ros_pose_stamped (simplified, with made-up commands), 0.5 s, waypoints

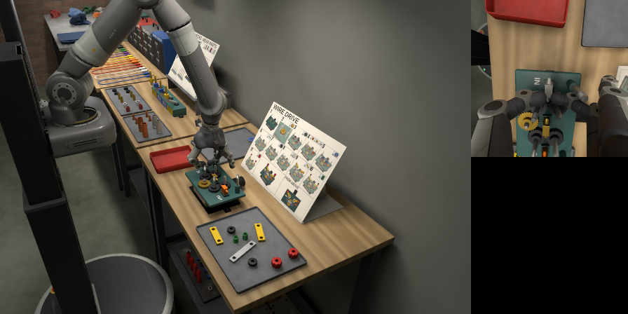R 463 -119 93, -3 18 -98, 100 1 -3, 6, tips 0 -17 159, 30 101 174, 0 12 160, -30 94 176. Base. Camera -6 -1231 863, 40 75 -52, 89 -47 1
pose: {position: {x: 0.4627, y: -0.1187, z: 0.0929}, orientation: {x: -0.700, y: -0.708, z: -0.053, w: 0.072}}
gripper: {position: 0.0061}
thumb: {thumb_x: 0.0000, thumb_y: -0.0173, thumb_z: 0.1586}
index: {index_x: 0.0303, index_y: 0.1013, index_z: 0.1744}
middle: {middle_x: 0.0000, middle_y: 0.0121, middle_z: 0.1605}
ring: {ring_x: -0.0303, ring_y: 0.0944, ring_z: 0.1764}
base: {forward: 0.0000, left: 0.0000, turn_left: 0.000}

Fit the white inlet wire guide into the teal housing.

pose: {position: {x: 0.4630, y: -0.1182, z: 0.1120}, orientation: {x: -0.700, y: -0.708, z: -0.053, w: 0.073}}
gripper: {position: 0.0188}
thumb: {thumb_x: 0.0000, thumb_y: -0.0256, thumb_z: 0.1589}
index: {index_x: 0.0303, index_y: 0.1075, index_z: 0.1708}
middle: {middle_x: 0.0000, middle_y: 0.0209, middle_z: 0.1605}
ring: {ring_x: -0.0303, ring_y: 0.1012, ring_z: 0.1730}
